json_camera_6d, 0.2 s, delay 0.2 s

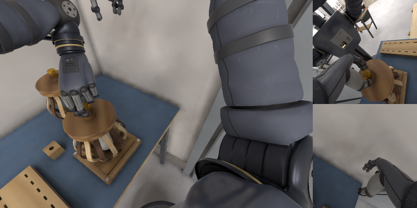R -149 -285 423, 0 68 74, 54 -62 57, 58, tips 15 10 125, 24 83 126, 6 84 126, -10 40 66, -22 39 59. L -204 5 385, 0 68 73, -27 -71 65, 35, tips 15 -21 125, 24 -72 126, 6 -72 125, -10 -41 59, -22 -40 54. Base. Camera 570, 0 -68 -73
{"right": {"position": [-0.149, -0.285, 0.423], "rotation": [-0.843, -0.395, 0.367, 0.539, -0.621, 0.569], "gripper": 0.058, "thumb": [0.015, 0.010, 0.125], "index": [0.024, 0.083, 0.126], "middle": [0.006, 0.084, 0.126], "ring": [-0.010, 0.040, 0.066], "little": [-0.022, 0.039, 0.059]}, "left": {"position": [-0.204, 0.005, 0.385], "rotation": [-0.964, 0.192, -0.183, -0.265, -0.709, 0.654], "gripper": 0.035, "thumb": [0.015, -0.021, 0.125], "index": [0.024, -0.072, 0.126], "middle": [0.006, -0.072, 0.125], "ring": [-0.010, -0.041, 0.059], "little": [-0.022, -0.040, 0.054]}, "base": [0.000, 0.000, 0.000]}

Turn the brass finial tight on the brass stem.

{"right": {"position": [-0.149, -0.285, 0.423], "rotation": [-0.843, -0.394, 0.367, 0.539, -0.621, 0.569], "gripper": 0.059, "thumb": [0.015, 0.009, 0.125], "index": [0.024, 0.084, 0.126], "middle": [0.006, 0.084, 0.126], "ring": [-0.010, 0.040, 0.066], "little": [-0.021, 0.039, 0.059]}, "left": {"position": [-0.205, 0.006, 0.386], "rotation": [-0.566, 0.603, -0.563, -0.825, -0.421, 0.378], "gripper": 0.035, "thumb": [0.015, -0.022, 0.125], "index": [0.024, -0.072, 0.126], "middle": [0.007, -0.072, 0.125], "ring": [-0.010, -0.041, 0.063], "little": [-0.021, -0.039, 0.058]}, "base": [0.000, 0.000, 0.000]}
